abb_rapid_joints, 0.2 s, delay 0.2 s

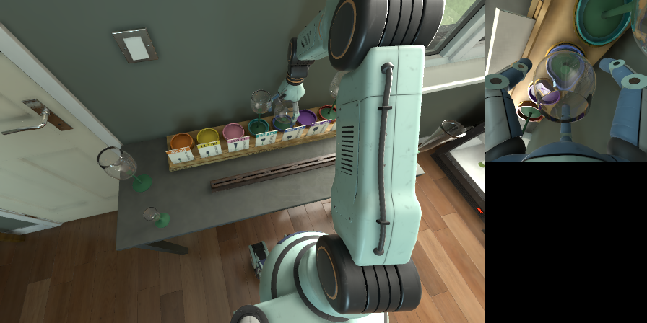R joints 11 39 87 2 47 -17, 537 -112 103, -1 0 -100, 100 8 -1, 113, tips 0 -65 147, 56 32 147, -56 32 147. Torso joints 286. Base. Head -14 62. Camera 34 195 717, 45 -11 -88, -24 -97 0
MoveAbsJ [11.4,39.0,87.3,1.7,47.3,-17.4], vmax, fine, tool0;
g_MoveTo 113.3;
Set_thumb [0.0,-65.3,147.0];
Set_index [56.1,31.9,146.9];
Set_middle [-55.8,31.7,146.9];
Set_torso [285.8];
Set_base [0.0,0.0,0.0];
Set_head [-13.8,62.2];

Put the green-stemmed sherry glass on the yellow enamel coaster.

MoveAbsJ [11.5,34.9,86.4,1.6,52.3,-17.3], vmax, fine, tool0;
g_MoveTo 113.9;
Set_thumb [0.0,-64.5,147.1];
Set_index [56.9,32.2,146.8];
Set_middle [-56.8,32.1,146.8];
Set_head [-13.6,62.2];
